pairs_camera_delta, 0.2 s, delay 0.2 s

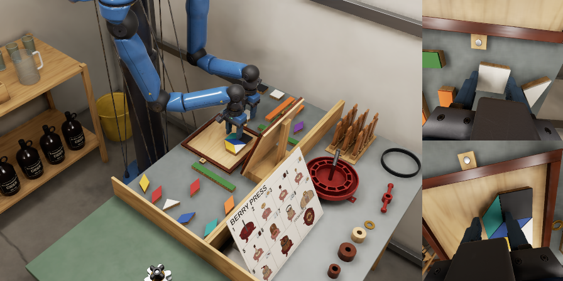R 101 -31 1925, 0 72 69, 77 44 -46, 45. L 170 -130 2048, -1 72 69, -72 -49 50, 52. Base. Camera 1349, 0 -72 -69

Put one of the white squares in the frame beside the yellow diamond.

R: position x=-2 y=-8 z=-13 rotation rx=+0.0 ry=-0.4 rz=-0.3 grip=-1 | L: position x=-1 y=-15 z=-18 rotation rx=-0.1 ry=+0.1 rz=+0.0 grip=-10 | base forward=+0 left=+0 turn_left=+0.0
